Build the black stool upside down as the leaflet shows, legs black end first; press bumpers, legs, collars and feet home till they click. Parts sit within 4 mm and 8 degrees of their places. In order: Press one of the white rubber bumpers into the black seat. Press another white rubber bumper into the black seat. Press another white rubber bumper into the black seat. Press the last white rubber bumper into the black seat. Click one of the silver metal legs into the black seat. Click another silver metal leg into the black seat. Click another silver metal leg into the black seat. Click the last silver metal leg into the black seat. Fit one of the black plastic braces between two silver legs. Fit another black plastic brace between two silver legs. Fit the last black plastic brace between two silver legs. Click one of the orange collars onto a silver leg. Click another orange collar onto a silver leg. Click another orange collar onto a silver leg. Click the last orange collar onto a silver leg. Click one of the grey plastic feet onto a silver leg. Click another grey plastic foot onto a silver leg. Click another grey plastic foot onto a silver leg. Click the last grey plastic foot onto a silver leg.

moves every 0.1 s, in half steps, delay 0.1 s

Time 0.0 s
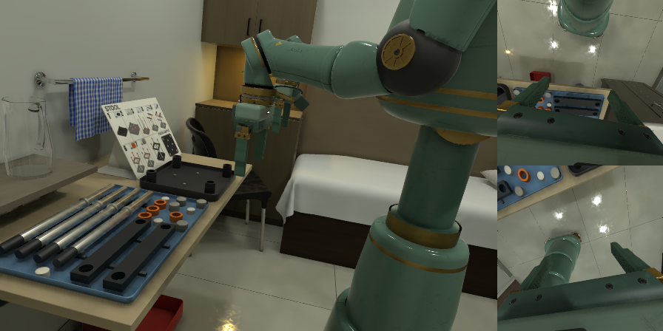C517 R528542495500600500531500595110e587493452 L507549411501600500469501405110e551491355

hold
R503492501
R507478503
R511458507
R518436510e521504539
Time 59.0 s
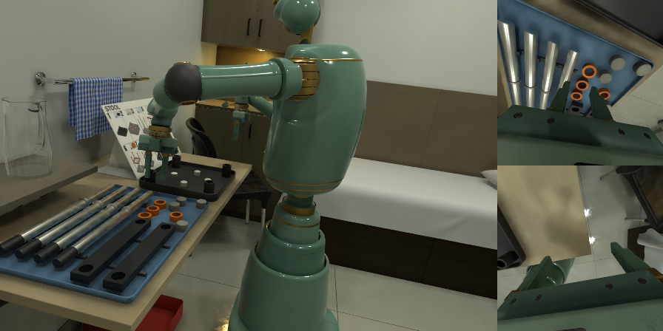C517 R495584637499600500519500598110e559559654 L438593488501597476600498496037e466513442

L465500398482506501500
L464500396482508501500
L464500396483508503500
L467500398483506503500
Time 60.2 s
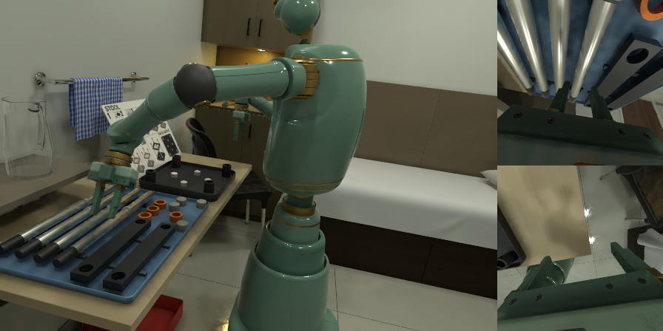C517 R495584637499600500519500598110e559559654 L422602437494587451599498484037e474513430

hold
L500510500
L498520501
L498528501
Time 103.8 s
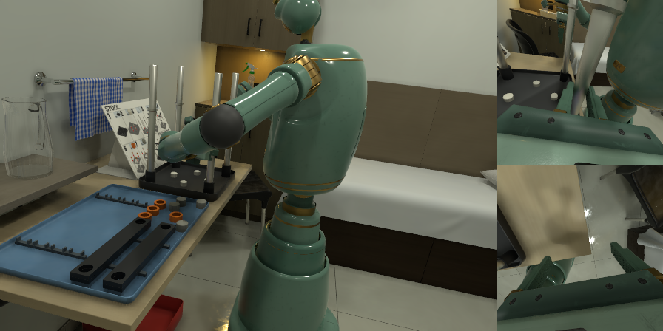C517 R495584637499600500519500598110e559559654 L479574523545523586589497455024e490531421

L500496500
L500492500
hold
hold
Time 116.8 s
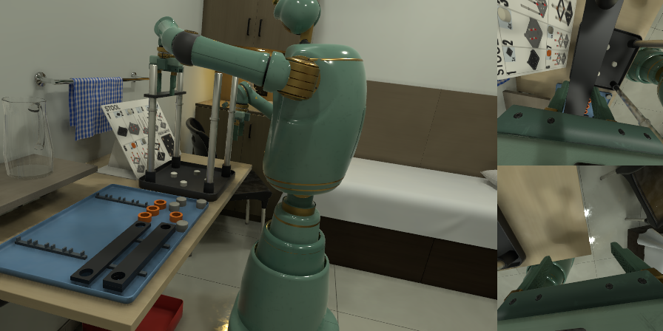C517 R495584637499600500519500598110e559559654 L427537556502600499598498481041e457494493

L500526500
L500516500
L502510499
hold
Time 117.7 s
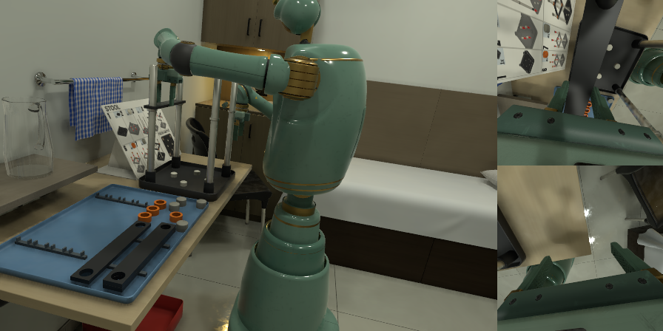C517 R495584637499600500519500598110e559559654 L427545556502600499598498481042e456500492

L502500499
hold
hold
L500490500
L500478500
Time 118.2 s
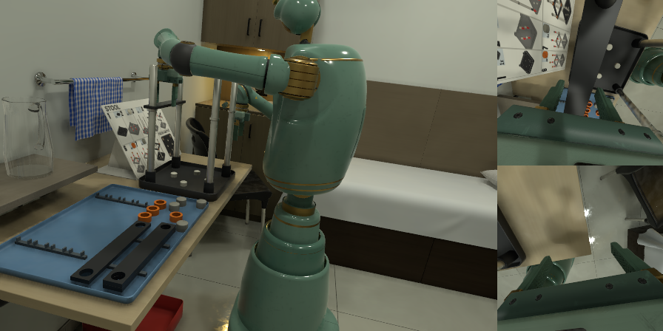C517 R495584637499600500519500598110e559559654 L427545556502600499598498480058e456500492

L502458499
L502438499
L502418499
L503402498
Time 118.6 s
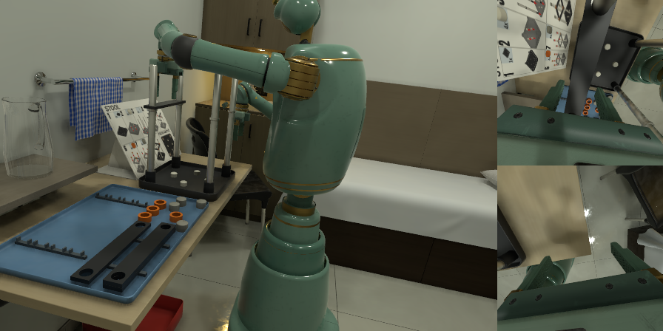C517 R495584637499600500519500598110e559559654 L427536556502600499598498480058e457494493

L504394500
L503398498
L501410483
L502428464e513458483
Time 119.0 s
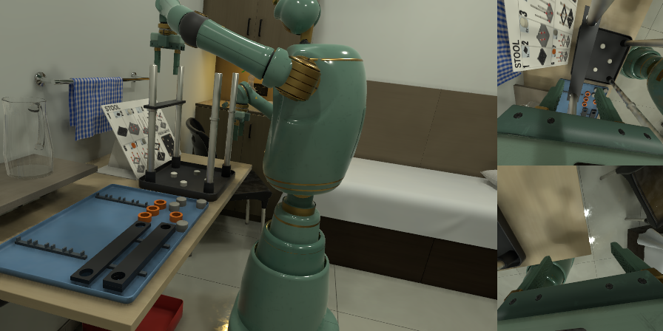C517 R495584637499600500519500598110e559559654 L427514556502600499598498480058e462478497

L502454433e498476445
L502478410498498501500e492492412
L502494398
L504498393
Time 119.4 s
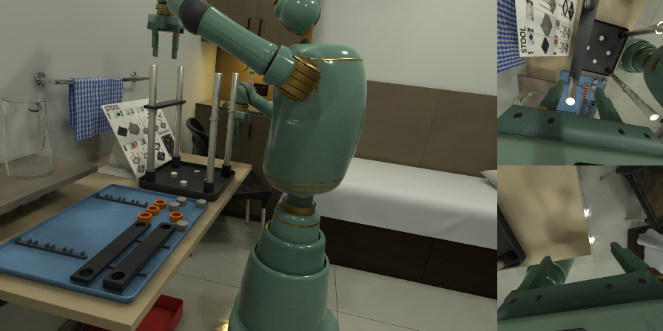C517 R495584637499600500519500598110e559559654 L428503542501600499598499481058e462472485

L503500391
L503500391
L504500390
L503500389
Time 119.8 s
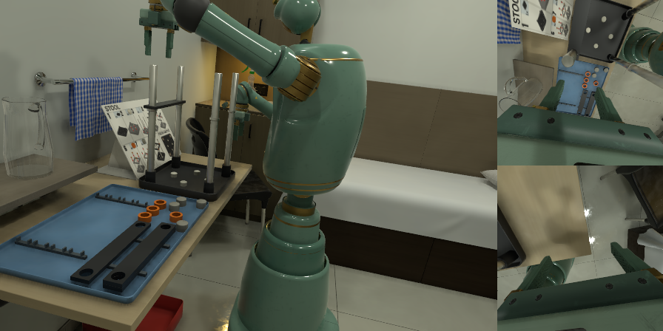C517 R495584637499600500519500598110e559559654 L429503519501600499598499481058e464472463

L503500389e530510414
L503500389500498500500
L504500390
L504502393499500498497
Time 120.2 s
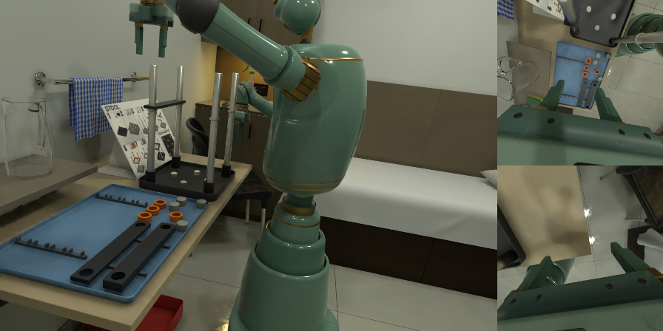C517 R495584637499600500519500598110e559559654 L430503495501600500598499482058e471474443

L503510396497500499497
L503522400
L502546413
L502566425499498498500
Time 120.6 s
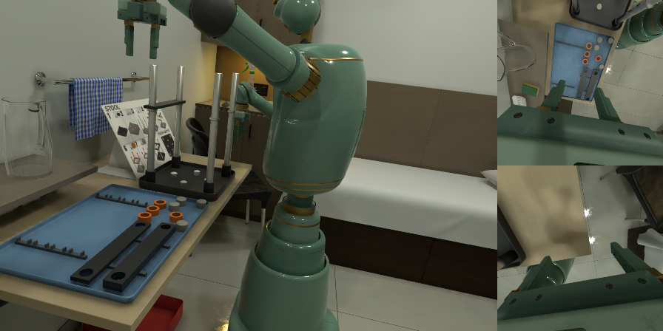C517 R495584637499600500519500598110e559559654 L431505472501600500598499482055e481477429

L501580434
L501588439
L502590441
L502588441
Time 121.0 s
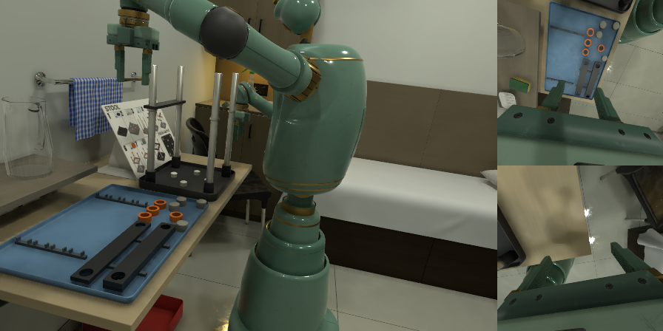C517 R495584637499600500519500598110e559559654 L432522457502600500598498482055e488487419

L502588441
L502588441
L502588441500498500500
L501590439
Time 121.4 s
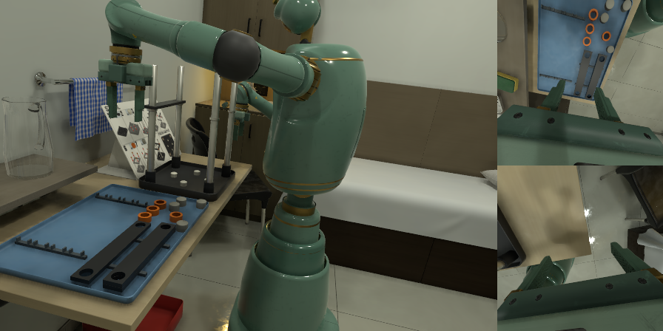C517 R495584637499600500519500598110e559559654 L432542444502600500598498482055e495497412

L502588441
L502588441
L502590441
L502590441
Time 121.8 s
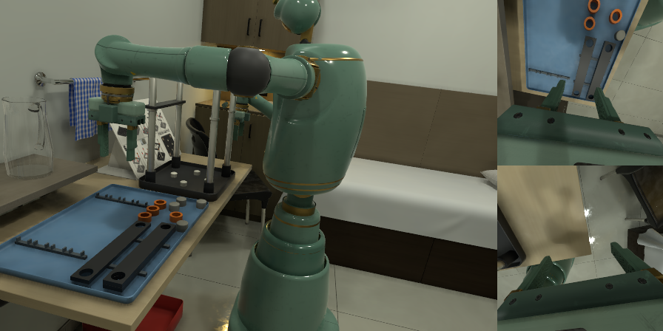C517 R495584637499600500519500598110e559559654 L433563431503600500599498483055e500503409

L501588443
L501588446
L501582455501500502500
L502574464
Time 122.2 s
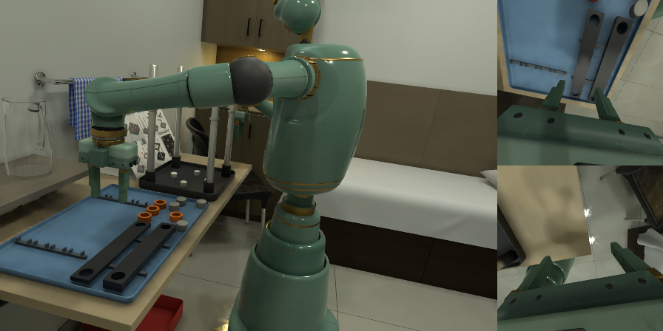C517 R495584637499600500519500598110e559559654 L434583418502600501599498484055e500507409

L501556478
L501534490
L500514496
hold
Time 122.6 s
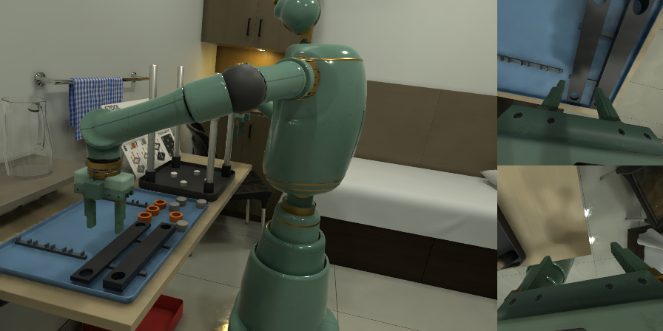C517 R495584637499600500519500598110e559559654 L434596412502600501599498484055e498510410

L501500502
hold
L501500502
L501508506
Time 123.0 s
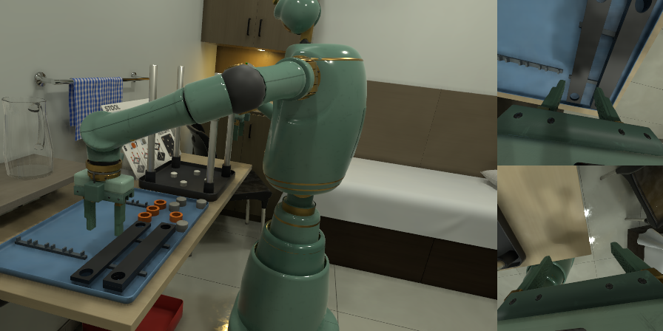C517 R495584637499600500519500598110e559559654 L434596412502600501599499484055e498511410

L504520514
L504534523
L504542530
L505544527
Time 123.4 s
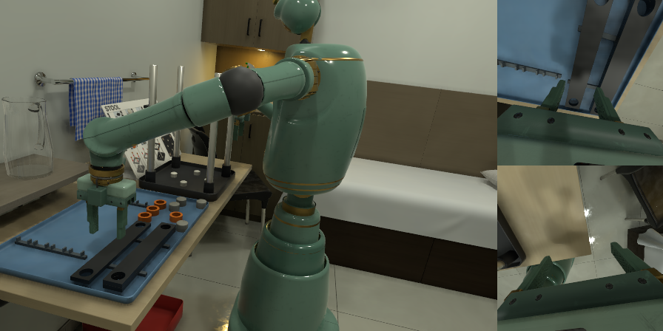C517 R495584637499600500519500598110e559559654 L435601415502600501599498484055e497512411

L504540519500502500500
L503536510
L502530503500500500500
L501522502
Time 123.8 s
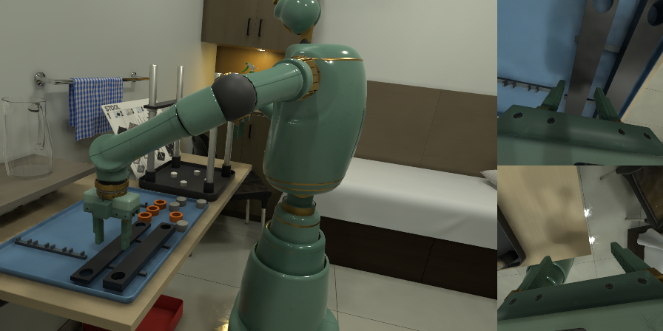C517 R495584637499600500519500598110e559559654 L436610419502600501599498483055e494515413

L500512500
L500506500
hold
hold
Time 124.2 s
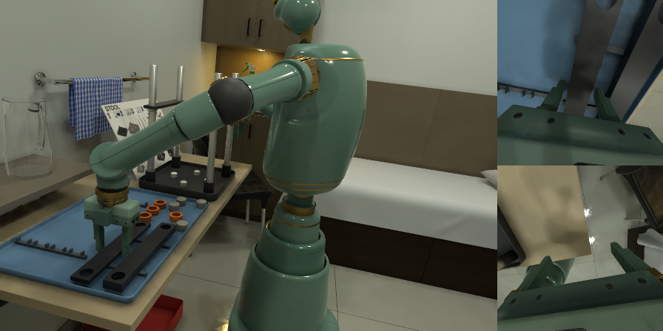C517 R495584637499600500519500598110e559559654 L436613419502600501599498484055e493517414

L500498500500500500460
L500498500500500500460
L500500500500500500460
hold
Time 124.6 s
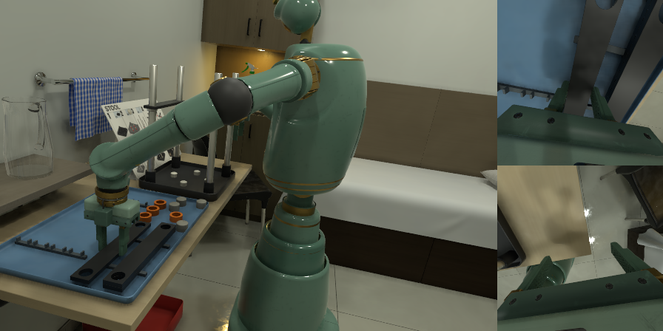C517 R495584637499600500519500598110e559559654 L435613419502600501599498484041e493517414

hold
hold
L502488499
L503474501
L502454503
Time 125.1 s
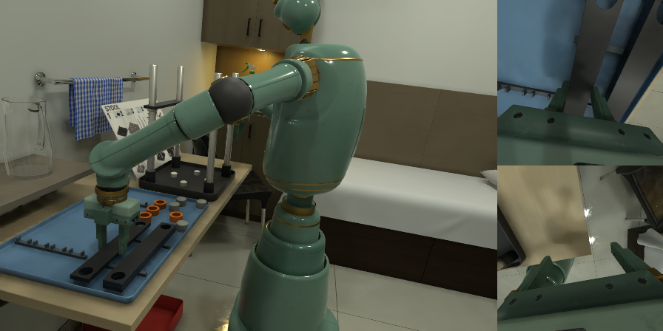C517 R495584637499600500519500598110e559559654 L435612419502600500599498484041e493517414

L501438506
L504428523
L508424542
L513422557
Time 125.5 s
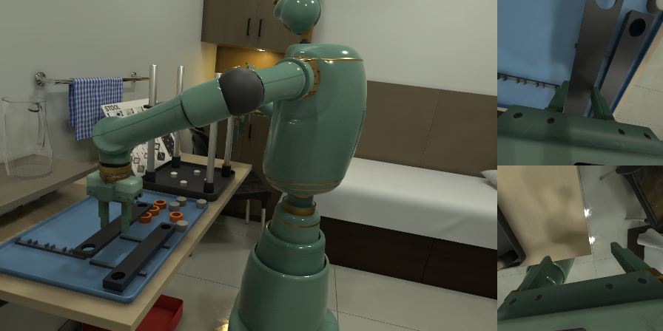C517 R495584637499600500519500598110e559559654 L436598423502600501599498484041e497512411

L516420570500500500500
L517420576
L517418576
L518418578e490480503
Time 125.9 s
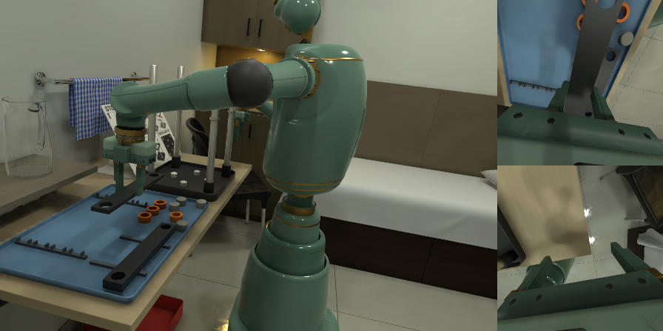C517 R495584637499600500519500598110e559559654 L439580438501600500599499483041e501507409

L517420579e482480509
L517420579e475482513
L518420578e473480514
L519418579
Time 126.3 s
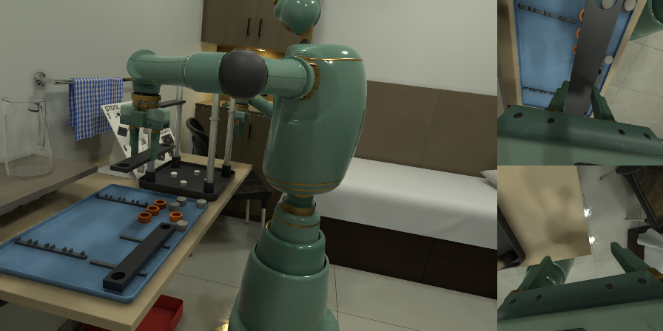C517 R495584637499600500519500598110e559559654 L443563455502600500599498483041e498503410

L519418579
L519418579500500500500
L519418579
L518420578502500499500
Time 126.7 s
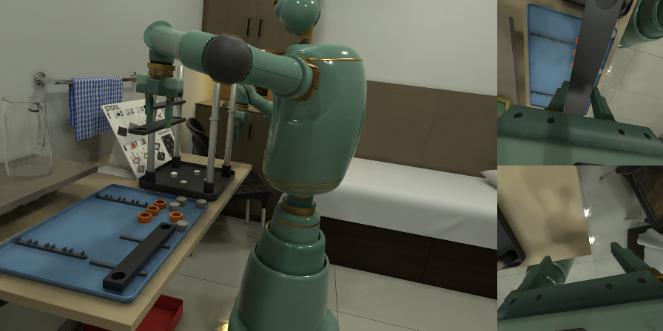C517 R495584637499600500519500598110e559559655 L446545472501600499599498483041e490498415

L518420578
L519420579
L519418579
L520420577
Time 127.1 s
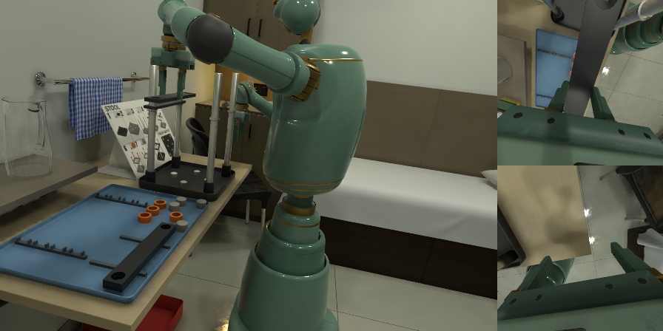C517 R495584637499600500519500598110e559559655 L450527489502600499599498483041e480489425

L520420577
L519420575
L522424576
L527434577
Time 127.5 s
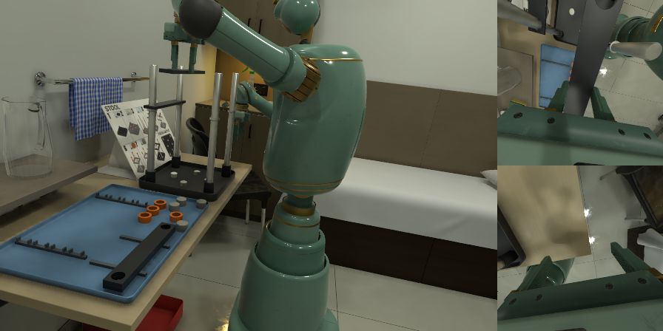C517 R495584637499600500519500598110e559559655 L453509506502600499599498483041e472477439

L537450578502502499500
L553474578
L565494578
L572506578
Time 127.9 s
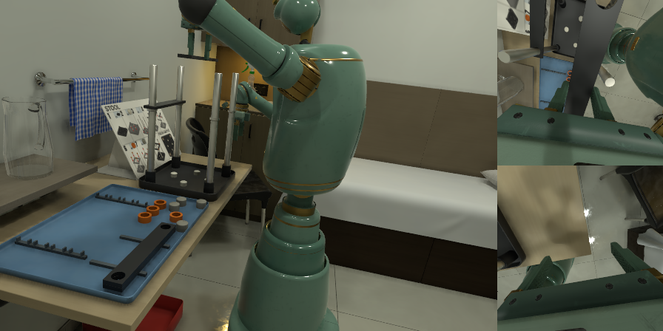C517 R495584637499600500519500598110e559559655 L462501523502600499598498482041e468469455

L574512577
L567512570
L558510558
L541508538
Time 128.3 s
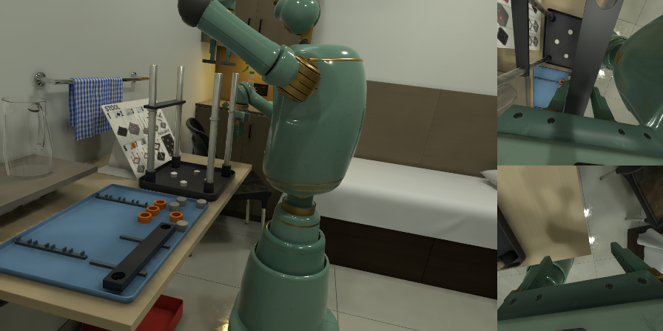C517 R495584637499600500519500598110e559559655 L477502540501600498598498482041e464469472

L525504522
L511502510
hold
hold
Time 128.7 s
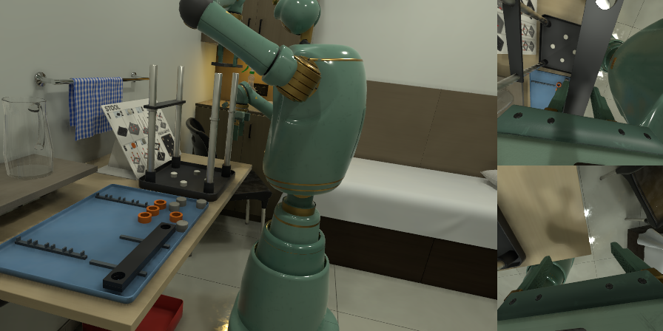C517 R495584637499600500519500598110e559559654 L482503544501600498598498482041e464469479

hold
hold
L502506499500502500500
L502514499
L501518497
